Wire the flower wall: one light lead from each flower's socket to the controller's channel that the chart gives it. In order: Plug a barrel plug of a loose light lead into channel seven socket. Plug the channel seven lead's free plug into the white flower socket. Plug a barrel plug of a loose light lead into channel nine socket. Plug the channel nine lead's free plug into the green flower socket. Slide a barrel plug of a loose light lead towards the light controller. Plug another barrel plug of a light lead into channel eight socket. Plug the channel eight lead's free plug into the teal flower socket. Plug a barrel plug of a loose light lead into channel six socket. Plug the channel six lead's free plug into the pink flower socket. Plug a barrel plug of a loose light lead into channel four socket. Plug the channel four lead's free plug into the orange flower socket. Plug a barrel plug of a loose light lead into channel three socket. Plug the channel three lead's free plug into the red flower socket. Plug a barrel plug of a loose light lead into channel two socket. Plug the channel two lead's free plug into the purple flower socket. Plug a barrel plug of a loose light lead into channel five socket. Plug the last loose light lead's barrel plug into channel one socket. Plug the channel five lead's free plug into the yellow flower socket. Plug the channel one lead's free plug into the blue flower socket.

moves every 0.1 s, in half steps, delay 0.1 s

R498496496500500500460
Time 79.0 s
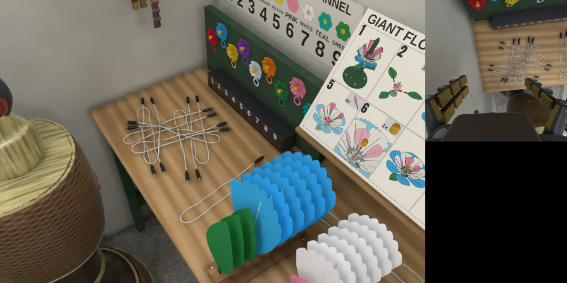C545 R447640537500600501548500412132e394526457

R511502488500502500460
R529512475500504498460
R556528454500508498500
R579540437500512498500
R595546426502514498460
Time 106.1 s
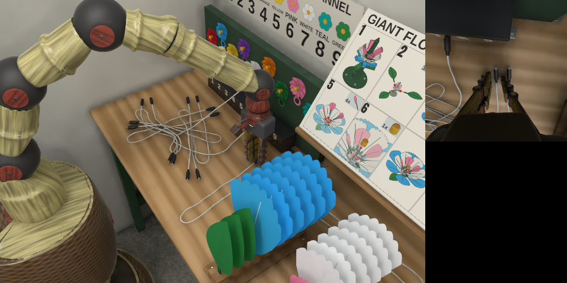C545 R528720461504600503565500424023e440593437

R496508498
R498502500
R498502500
R498502500500500500476
hold
hold
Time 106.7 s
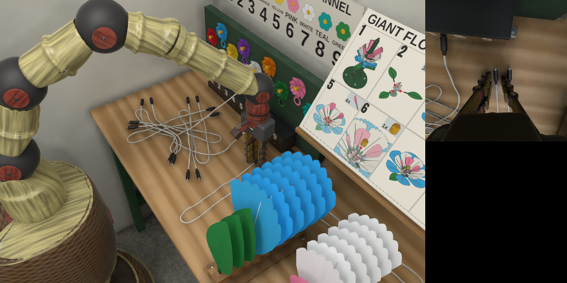C545 R528721461504600503565500424023e441593437

hold
hold
R498500498500500498500
hold
hold
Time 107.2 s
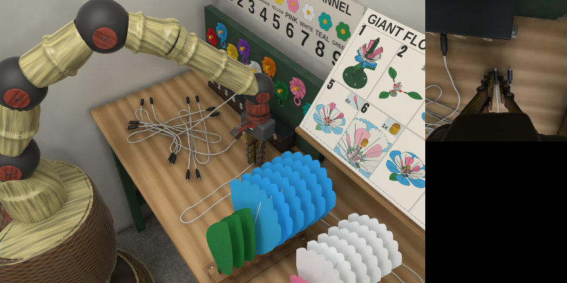C545 R528722461504600503565500424010e441593437

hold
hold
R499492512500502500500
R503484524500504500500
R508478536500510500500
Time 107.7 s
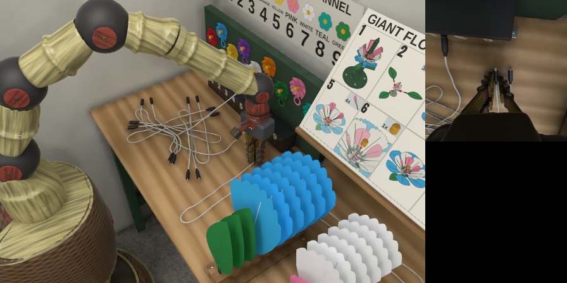C545 R529721463504600503564500423010e441593438

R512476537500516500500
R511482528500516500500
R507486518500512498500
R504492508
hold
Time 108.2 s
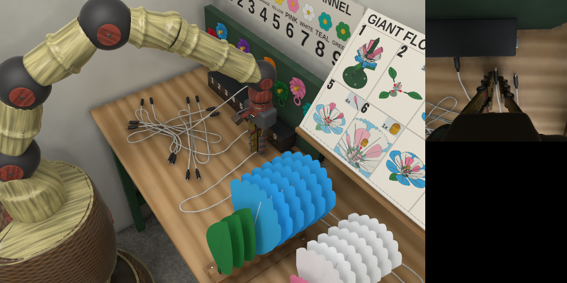C545 R531718470505600503555500417011e441594441

hold
hold
R510498506500502500500
R521496513
R523498515
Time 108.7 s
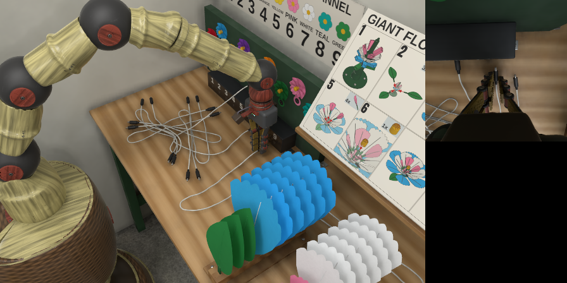C545 R533718471504600503555500416010e443595442

R518498511
R510496506
R512492507
R512496509
R516498509
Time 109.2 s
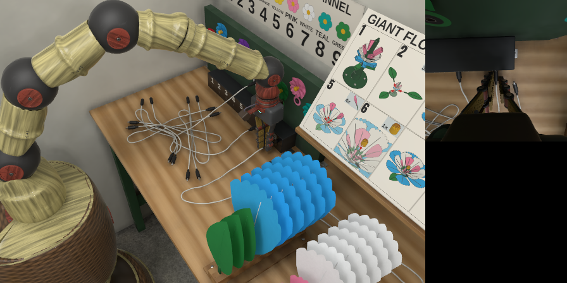C545 R537718473504600502555500416010e445598444

R518496511
R518496511
R518498511
R512496507
R502494502
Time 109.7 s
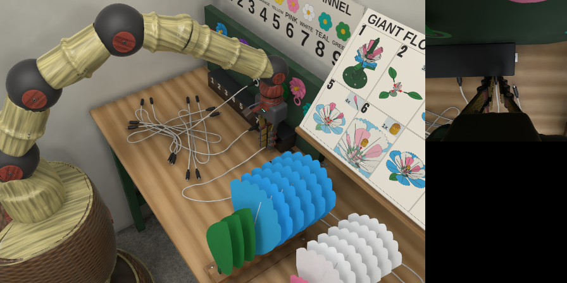C545 R539718474503600502555500416010e448600445

R494494496
R492494496
hold
hold
R496494498
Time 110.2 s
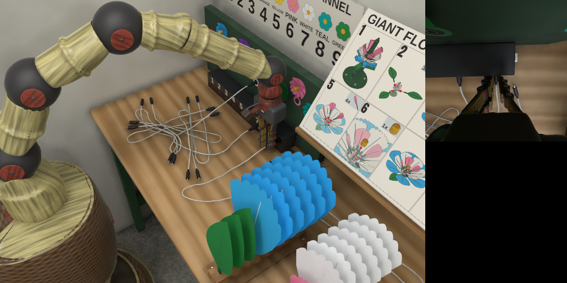C545 R538718474505600503555500416010e446598444

hold
hold
hold
R496494498500500500514
hold
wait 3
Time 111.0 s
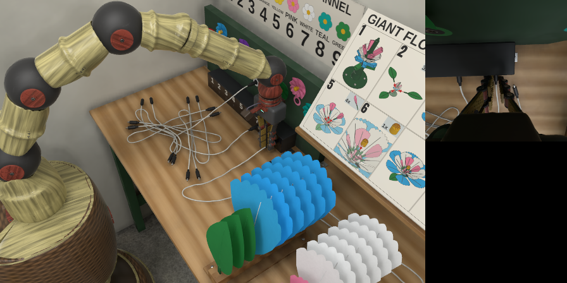C545 R538717474505600503555500416017e446598444

hold
hold
hold
R494488498
R484464491
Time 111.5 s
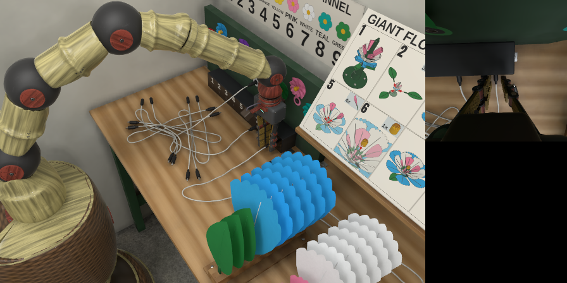C545 R538717474504600503555500416024e446598444

R477442473500494500500
R471438439500480500500
R474462413500466502500
R488504413500462502500
R503534436500468502500
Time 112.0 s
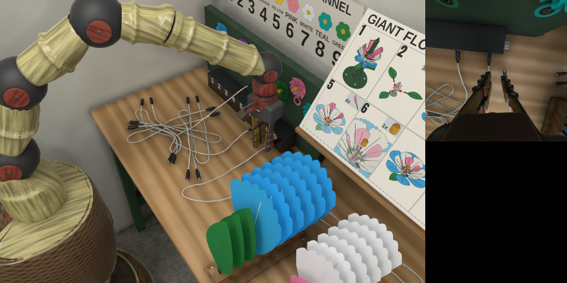C545 R533708459504600504570500428024e439590436

R505542468
R502528492500494500500
R496510500
hold
hold
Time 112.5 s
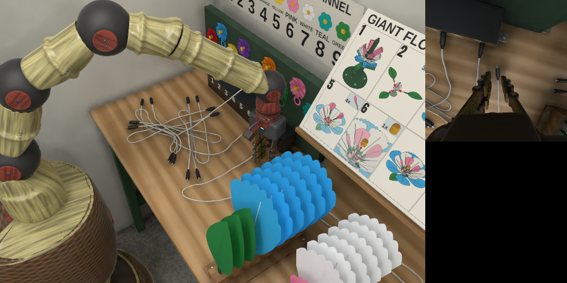C545 R534715455503600504575500434024e442593434

hold
R504512500
R508526496
R506532496500498500500
R502524498
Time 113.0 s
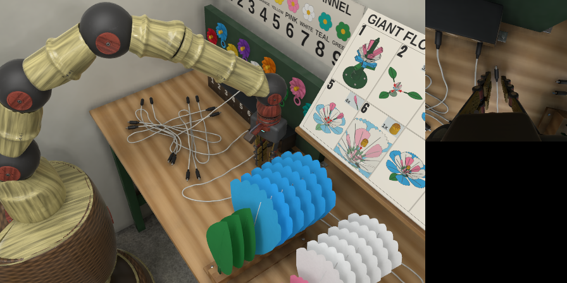C545 R535719454503600504575501434024e444595434

R498514500
R496506500
R496502500
R498504500
R498504500500500500476
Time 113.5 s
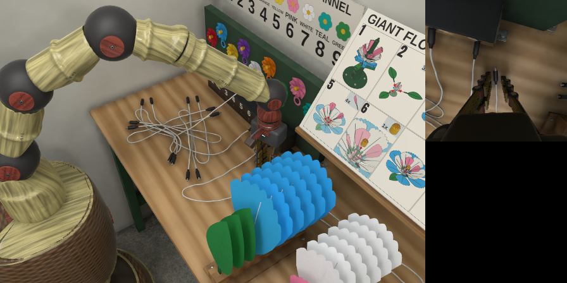C545 R535721455503600504576500435024e445596434

hold
hold
hold
hold
R498502500
